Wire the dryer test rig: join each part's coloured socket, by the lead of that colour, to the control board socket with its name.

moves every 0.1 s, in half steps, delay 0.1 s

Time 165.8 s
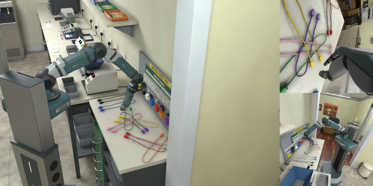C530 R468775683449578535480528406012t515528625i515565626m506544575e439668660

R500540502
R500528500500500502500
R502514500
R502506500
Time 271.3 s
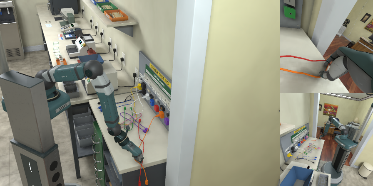C530 R496791573517597519575500433012t515527624i515566625m507543574e439656590

R506470501492488503500t498495500i500503500
R508480501489482506500
R510488499487482506500
R510492499489482506500
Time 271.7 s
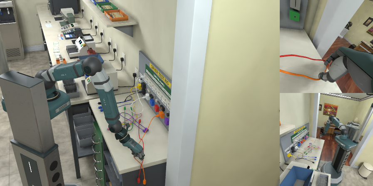C530 R497786573512598514581499441019t514522625i515569625m507543574e438652591

R508494499489484506500t500500499
R508494501491484505500t500501500
R508496501491486505500
R506496499493488505500t501502500
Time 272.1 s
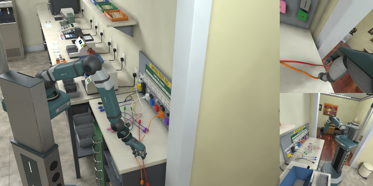C530 R498785572506600508587498451019t514522624i515569625m507543574e438652592

R506496499493488505500t501502500
R506498501492488503500
R506498501492488503500
R504498499492490503500
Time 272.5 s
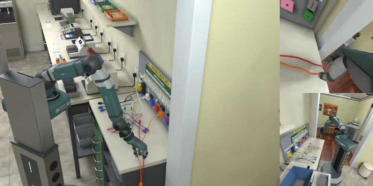C530 R499784572503600502591498459017t515524624i515569625m507543574e438651592

R504498499494490503500
R504498499494492503500
R504498499494492503500
R504498499494492503500
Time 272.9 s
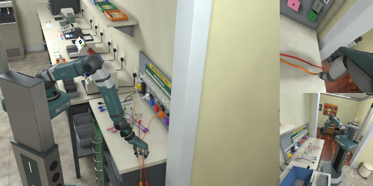C530 R500784572501600498594499466017t515524624i515569625m507543574e438651592

R502498502496492503500
R502498502496492503500
R504498499496494503500
R504500499496494503500
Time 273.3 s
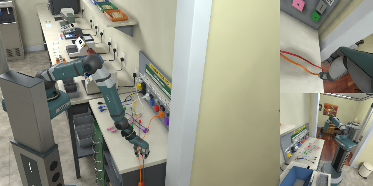C530 R501783572499600494596499471017t515524624i515569625m507543574e438651593

R502500500496494503500
hold
R502498500498498500500
hold
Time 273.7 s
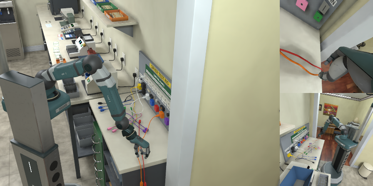C530 R501783571498600492597500475017t515524624i515569625m507543574e438651593

hold
hold
hold
hold
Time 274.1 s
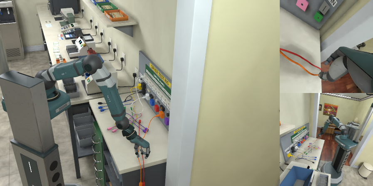C530 R501783571498600492597500475017t515524624i515569625m507543574e438651593

hold
hold
hold
hold
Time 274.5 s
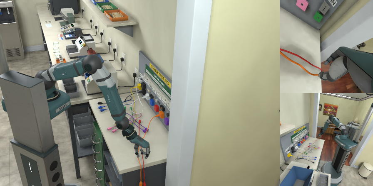C530 R501783571498600492597500475017t515524624i515569625m507543574e438651593

hold
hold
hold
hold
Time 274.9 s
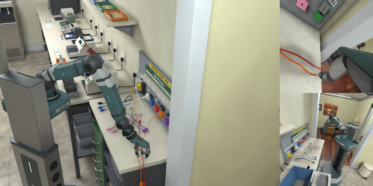C530 R501783571498600492597500475017t515524624i515569625m507543574e438651593

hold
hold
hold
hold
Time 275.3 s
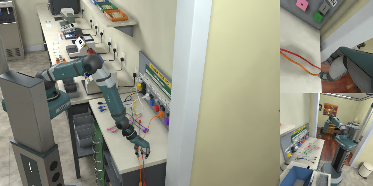C530 R501783571498600492597500475017t515524624i515569625m507543574e438651593

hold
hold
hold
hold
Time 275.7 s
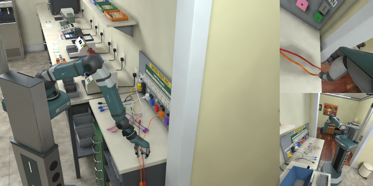C530 R501783571498600492597500475017t515524624i515569625m507543574e438651593

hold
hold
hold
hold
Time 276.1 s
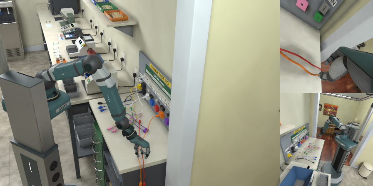C530 R501783571498600492597500475017t515524624i515569625m507543574e438651593

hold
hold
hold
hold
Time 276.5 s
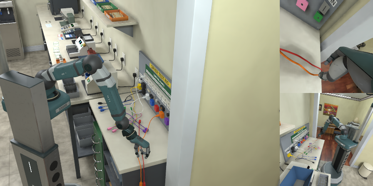C530 R501783571498600492597500475017t515524624i515569625m507543574e438651593

R498502500496494501500t500496500i500504500
R498506500492490501500
R498508502490486501500
R498510502488484502500
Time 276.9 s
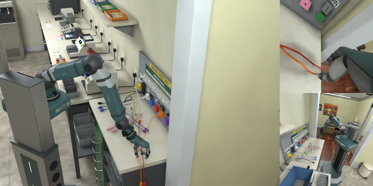C530 R501784571498599488598500480022t515521624i515572625m507543574e438651593

R498512502488484502500
R498516500488484502500
R498520500488486502500
R498524502492488501500
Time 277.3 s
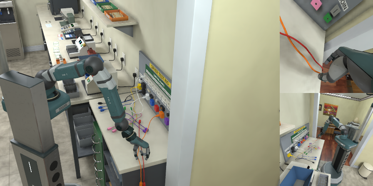C530 R501788571498598478600500493023t515520624i515573625m507543574e440655593

R500524502496494501500
R500520500498498500500
R500510500
R500504500
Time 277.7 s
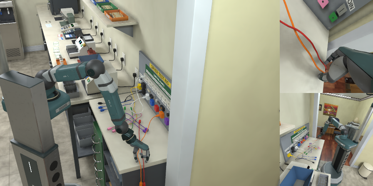C530 R501791571499597476600500496023t515520624i515572625m507543574e441658593

hold
Ri500501500
Rt501506500i500496500
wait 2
Rt500505500i500495500
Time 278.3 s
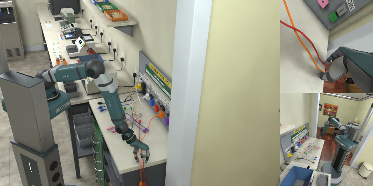C530 R501791571499597476600500496018t515524624i515570625m507543574e441658593

Rt500505500i500495500
Ri500495500
Rt501505500i501494500
Rt501505500i501494500
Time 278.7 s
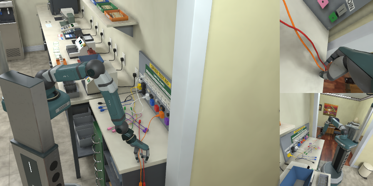C530 R501791571499597476600500496012t514528625i515567626m507543574e441658593

Rt501505500i501493500
Rt500505500i501493500
Rt500505500i501492499
Rt500505500i501491499
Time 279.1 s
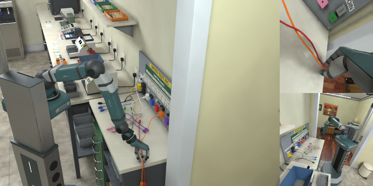C530 R501791571499597476600500496004t515534625i515563627m507543574e441658593

Rt500505500i501491499
Rt500505500
Rt500505500i501492499
Rt500506500i501492498
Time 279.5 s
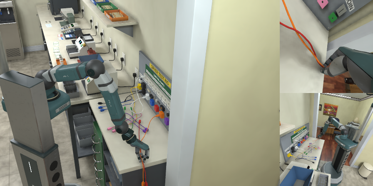C530 R501791571499597476600499496000t515539625i516557627m507543574e441658593

R496506501t500507500i502491498
Rt500507499i501494498
Rt500506497i501491497
Rt501514495i503482494m500500497
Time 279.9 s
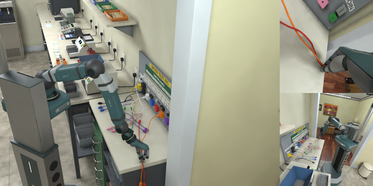C530 R501791571499597476600500496000t515541626i516555626m507543574e441658593

Rt501520493i504478492
Rt502522493m500500497
Ri503479491m500500497
Rm500500497
